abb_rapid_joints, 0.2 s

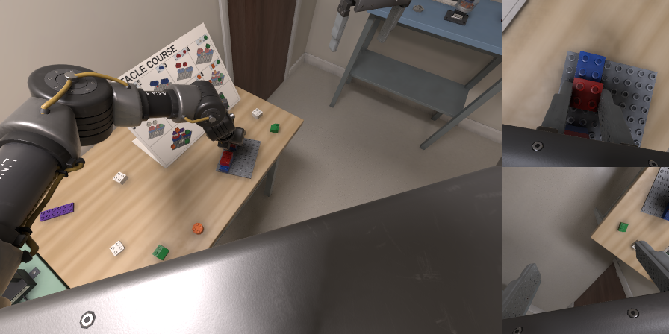R joints 132 44 -123 99 -84 28 139, 506 -378 393, 0 0 -100, 0 100 0, 110. L joints 80 -7 -116 73 -49 -20 -40, 561 -73 47, 34 -19 -92, -49 -87 0, 30. Torso joints 868. Camera 110 -17 685, 46 -13 -88, -27 -96 0
T_ROB_R: MoveAbsJ [131.8,43.5,-122.7,99.4,-83.8,28.3,138.9], vmax, fine, tool0;
T_ROB_R: g_MoveTo 110.0;
T_ROB_L: MoveAbsJ [80.5,-7.0,-116.4,73.2,-48.8,-20.3,-40.0], vmax, fine, tool0;
T_ROB_L: g_MoveTo 30.3;
Set_torso [868.1];

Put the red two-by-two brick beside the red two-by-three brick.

T_ROB_R: MoveAbsJ [132.0,43.5,-122.6,99.6,-83.9,28.4,139.0], vmax, fine, tool0;
T_ROB_L: MoveAbsJ [80.8,-7.0,-116.1,73.6,-49.4,-20.0,-39.6], vmax, fine, tool0;
T_ROB_L: g_MoveTo 46.3;
